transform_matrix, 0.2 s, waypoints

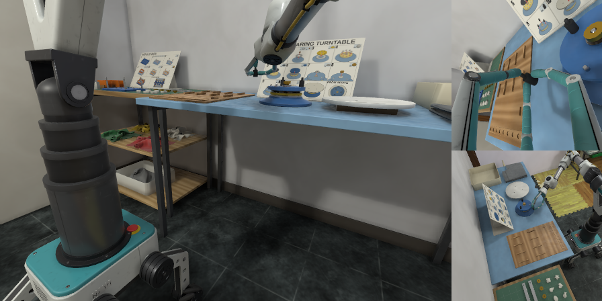R 551 -250 902, 76 54 -36, -26 -26 -93, 20, tips 0 -18 199, 12 9 200, -14 8 201. Base. Camera -246 -604 879, 81 49 -33, 52 -85 2
matrix: 0.598 -0.261 0.758 0.551 -0.800 -0.261 0.541 -0.250 0.056 -0.929 -0.365 0.902; gripper: 0.020; thumb: 0.000 -0.018 0.199; index: 0.012 0.009 0.200; middle: -0.014 0.008 0.201
base: 0.000 0.000 0.000

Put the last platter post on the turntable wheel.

matrix: 0.708 -0.186 0.682 0.553 -0.705 -0.248 0.664 -0.281 0.045 -0.951 -0.307 0.906; gripper: 0.005; thumb: 0.000 -0.017 0.198; index: 0.000 0.006 0.197; middle: -0.002 0.006 0.197
